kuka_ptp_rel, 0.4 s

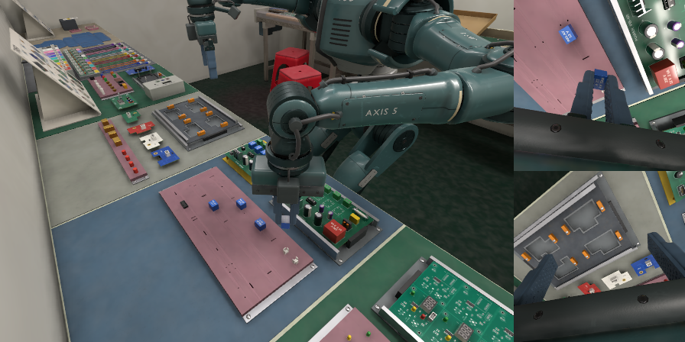R joints 98 14 -83 80 -84 101 -113, 485 -22 205, 0 0 -100, 0 100 0, 110. L joints 84 76 -86 90 88 -88 83, 443 469 82, 1 1 -100, -93 37 -1, 15. Torso joints 336. Base. Camera 572 768 454, -20 -75 -63, -96 29 -4

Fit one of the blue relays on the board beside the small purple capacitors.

L: PTP_REL {A1 -2.76, A2 14.55, A3 0.88, A4 20.67, A5 0.05, A6 2.08, A7 -24.54}
L: GRIP(8.6)
